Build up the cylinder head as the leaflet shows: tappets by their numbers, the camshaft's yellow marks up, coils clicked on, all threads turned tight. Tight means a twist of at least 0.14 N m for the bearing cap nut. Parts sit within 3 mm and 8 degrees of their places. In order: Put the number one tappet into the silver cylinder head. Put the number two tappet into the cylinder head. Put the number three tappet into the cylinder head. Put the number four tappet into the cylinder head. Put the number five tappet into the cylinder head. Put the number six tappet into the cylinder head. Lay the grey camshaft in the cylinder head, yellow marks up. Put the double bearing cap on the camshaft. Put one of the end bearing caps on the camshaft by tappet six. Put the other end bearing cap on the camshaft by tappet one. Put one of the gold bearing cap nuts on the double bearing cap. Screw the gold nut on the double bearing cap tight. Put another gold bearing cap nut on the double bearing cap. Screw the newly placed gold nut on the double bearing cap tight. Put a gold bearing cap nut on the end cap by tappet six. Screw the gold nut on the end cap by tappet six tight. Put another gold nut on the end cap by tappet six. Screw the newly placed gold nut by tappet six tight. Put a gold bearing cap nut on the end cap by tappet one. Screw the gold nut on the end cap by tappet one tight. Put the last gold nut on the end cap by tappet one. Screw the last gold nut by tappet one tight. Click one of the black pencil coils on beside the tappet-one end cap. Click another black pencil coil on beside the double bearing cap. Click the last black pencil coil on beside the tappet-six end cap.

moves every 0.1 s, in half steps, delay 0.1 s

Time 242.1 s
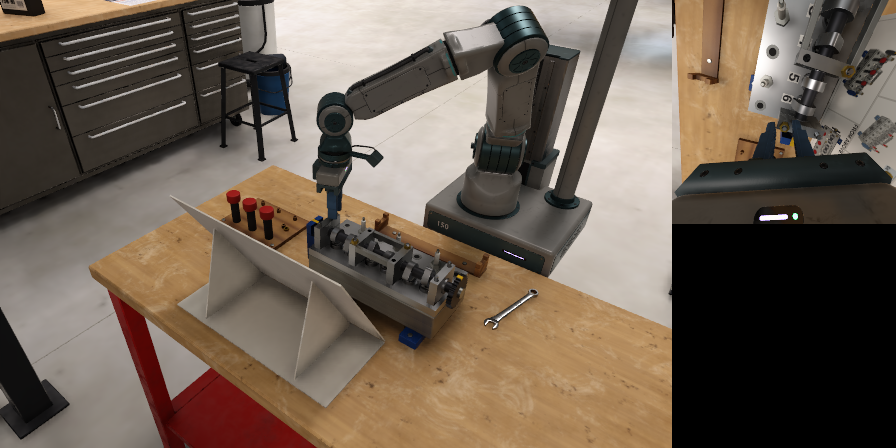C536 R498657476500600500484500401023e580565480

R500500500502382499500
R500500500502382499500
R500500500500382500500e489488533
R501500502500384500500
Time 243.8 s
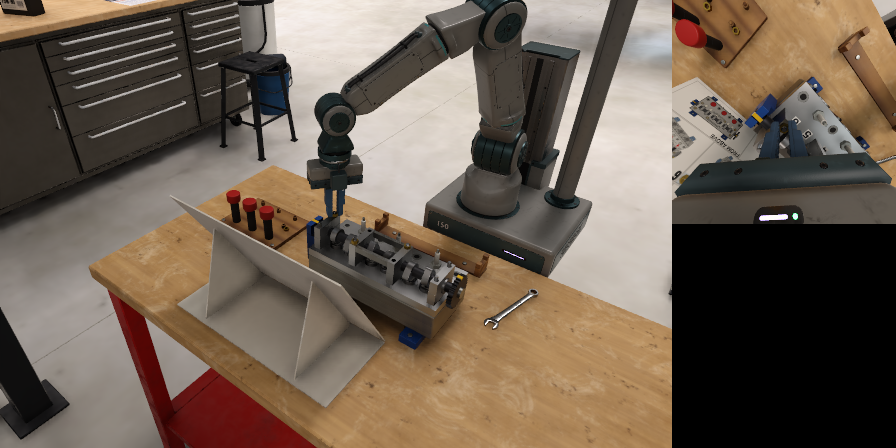C536 R498657476500600500599500515012e574558497

R500500500500616500500e513510470
R500498500498618501500
R500498500498618501500
R498498501500618500500e512514463
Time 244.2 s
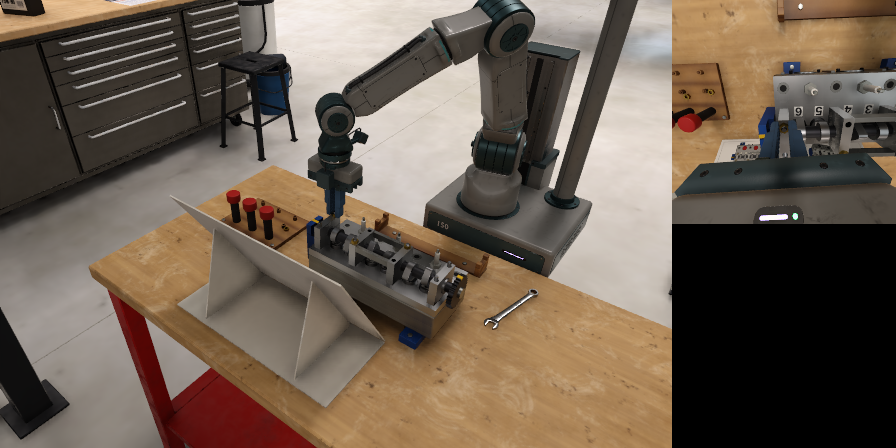C536 R499657476500600500575500434012e577560491

R498498501500618500500
R498498501501618502500
R498498501501618502500e514522453
R498498501500618503500
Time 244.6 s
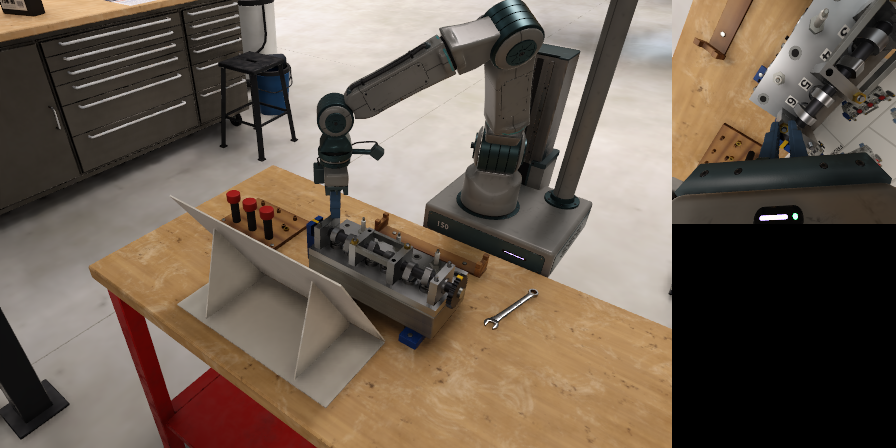C536 R499657476500600500496500400012e579563483

R498496501500618503500
R498496501500618500500e513536448
R500496503500618500500
R500496503501616502500
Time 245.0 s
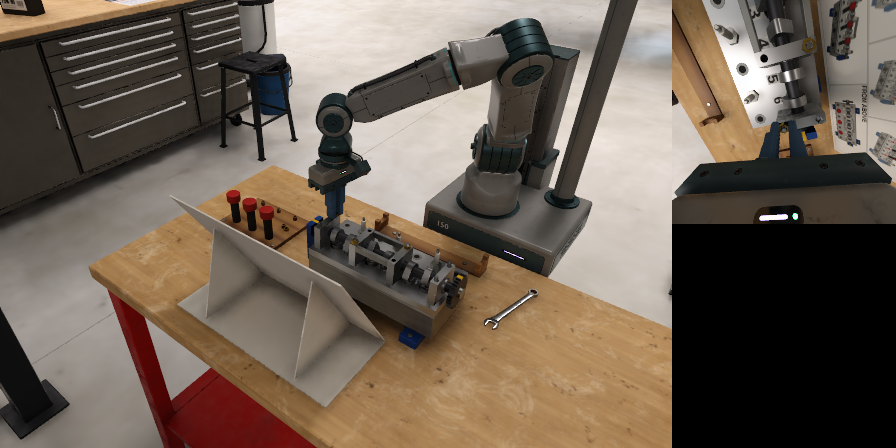C536 R499658476500600500420500440012e582570472

R500496503500616503500e509544450
R500496503500618503500
R500494503501618502500
R500494503500614500500
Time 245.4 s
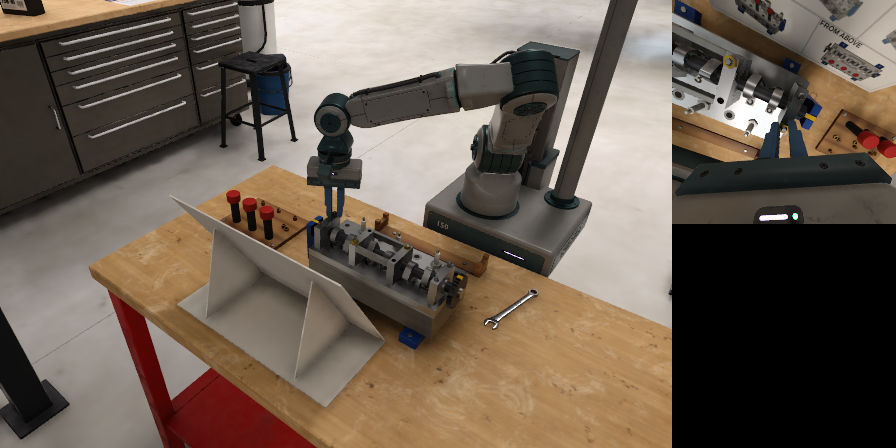C536 R498658476500600499403500524012e584579462

R501494502500586500500e501538467
R501496502500552500500
R501496502501526502500
hold
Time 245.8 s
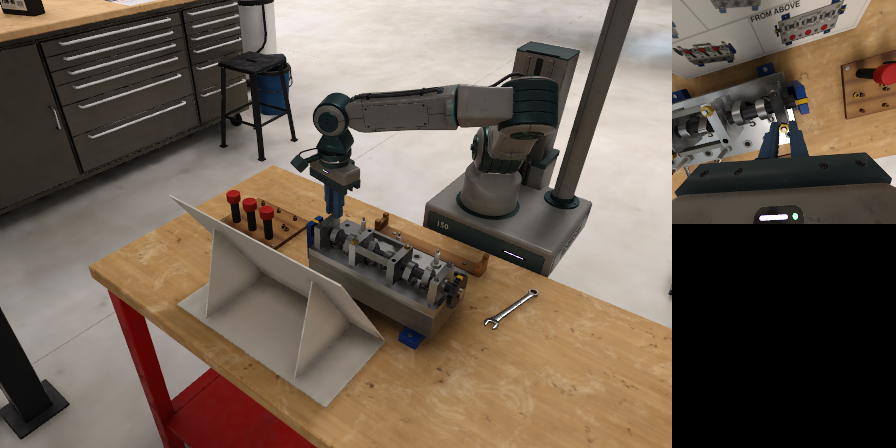C536 R498658476500600500435501576014e583587455

R501496502500502500500
hold
R501496502500500500510
hold
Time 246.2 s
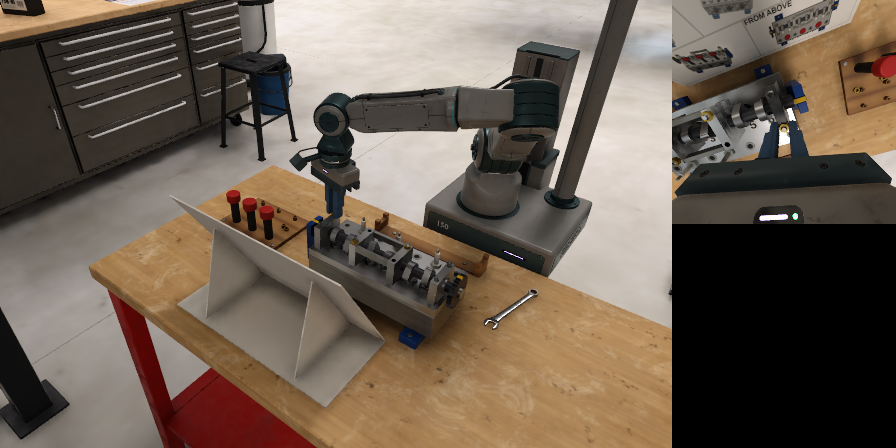C536 R498658476500600500438500579014e584587455

hold
hold
hold
hold
R494472505500498500500
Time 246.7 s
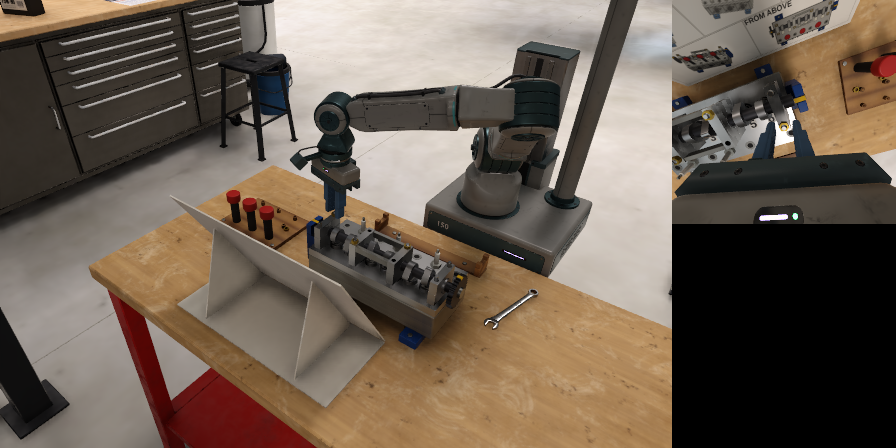C536 R498657476500600500438500579024e584587455

R486448515498494501510
R466460537496482501500
R445490559494470502500
R432518568494464502500e422490539
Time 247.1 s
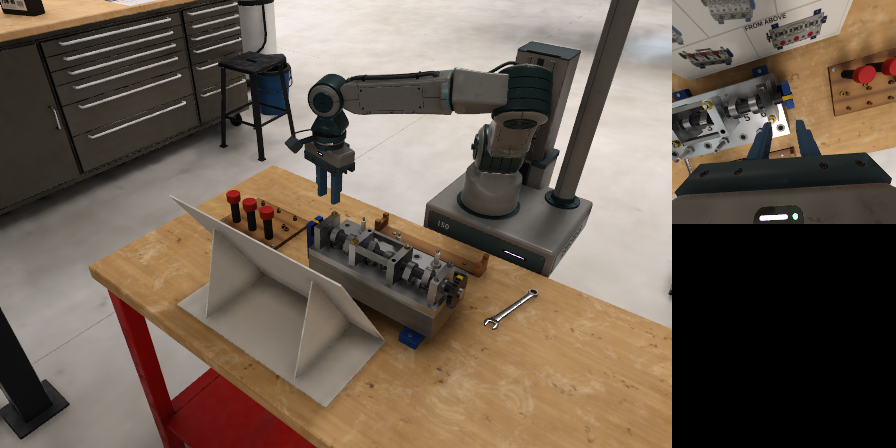C536 R493650482499600498431501572034e581583459

R433534572494464502500e415500537
R434540571493464504500e414504541
R433540572493464504500e416508547
R433540572494464505500e414514551
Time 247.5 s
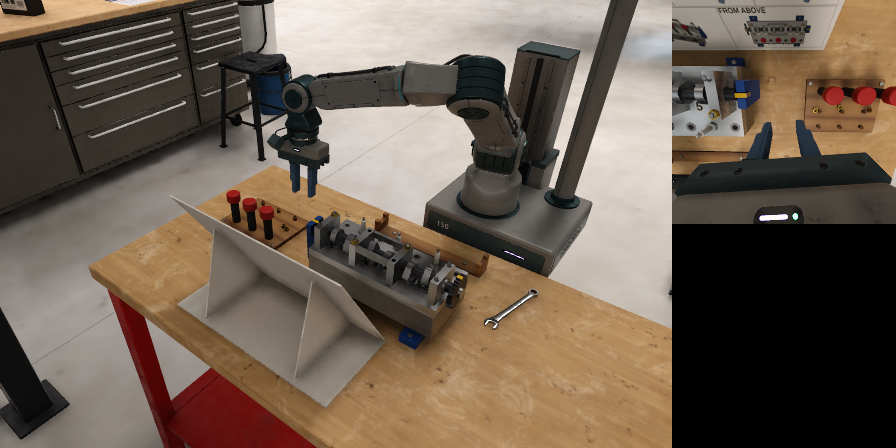C536 R479657497498600492414503551034e563582468

R432542571494464505500e414520554
R434542571493462504500e415526558
R436544569493464504500
R436550561495466504500
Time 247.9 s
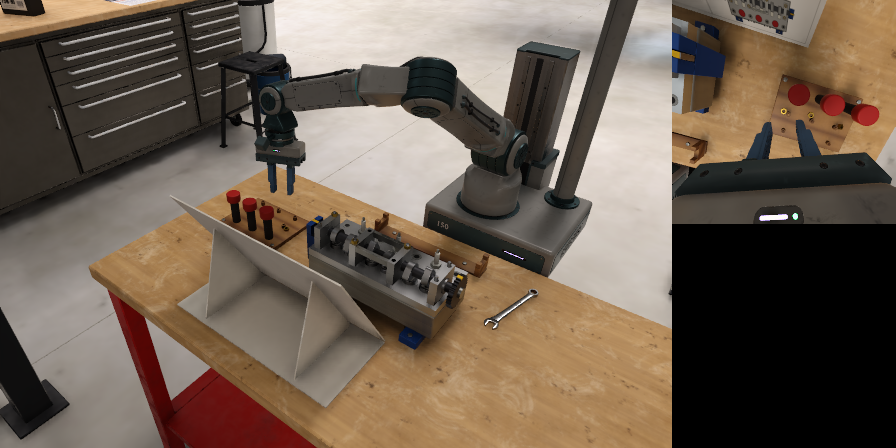C536 R464666513498599486403502524034e544586480

R443560547495470504500
R457566521495478504500
R475564498497488503500
R490548485
